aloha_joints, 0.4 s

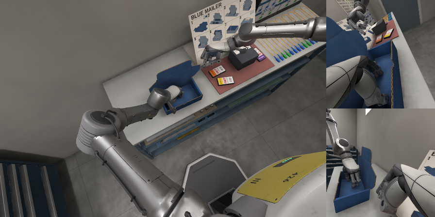R joints 58 58 -75 87 140 -28 -38, 649 -170 1004, -17 53 -83, 72 64 26, 0, tips 23 48 87, 19 52 134, 7 47 80, -11 43 71. L joints 76 39 -122 88 -6 -3 92, 590 48 898, 0 0 -100, -42 91 0, 56, tips 13 -14 134, 25 -86 135, 6 -86 135, -11 -44 72. Torso joints 892. Base. Camera 245 238 1786, 35 -11 -93, -47 -88 -7
[1.327, 0.676, -2.127, 1.541, -0.103, -0.057, 1.611, 0.54, 0.013, -0.014, 0.134, 0.025, -0.086, 0.135, 0.006, -0.086, 0.135, -0.011, -0.044, 0.072, 1.012, 1.016, -1.302, 1.523, 2.443, -0.486, -0.666, 0.00, 0.023, 0.048, 0.087, 0.019, 0.052, 0.134, 0.007, 0.047, 0.080, -0.011, 0.043, 0.071, 0.892, 0.000, 0.000, 0.000]

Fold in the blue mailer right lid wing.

[1.307, 0.672, -2.119, 1.527, -0.109, -0.057, 1.603, 0.53, 0.013, -0.015, 0.134, 0.025, -0.087, 0.135, 0.007, -0.088, 0.136, -0.011, -0.044, 0.072, 1.082, 0.946, -1.394, 1.519, 2.418, -0.374, -0.631, 0.00, 0.022, 0.048, 0.087, 0.018, 0.051, 0.135, 0.007, 0.047, 0.081, -0.011, 0.043, 0.071, 0.891, 0.000, 0.000, 0.000]
